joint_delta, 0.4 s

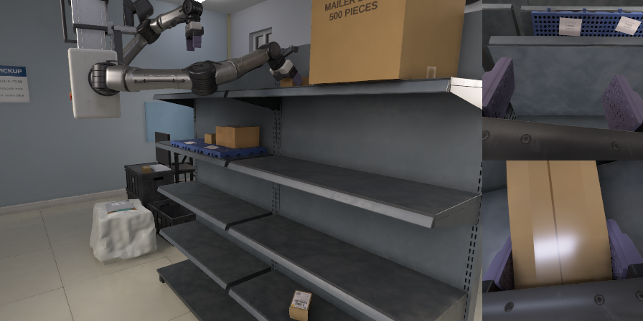R joints 86 39 -57 57 -115 65 6, 780 -385 1006, 74 11 -66, 14 -99 0, 77. L joints 140 6 -105 74 -40 97 -116, 448 -33 1183, 0 0 -100, 0 100 0, 94. Torso joints 579. Base. Camera -39 -1575 915, 43 89 -18, 90 -43 0

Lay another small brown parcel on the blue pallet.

R519507502512504524505495
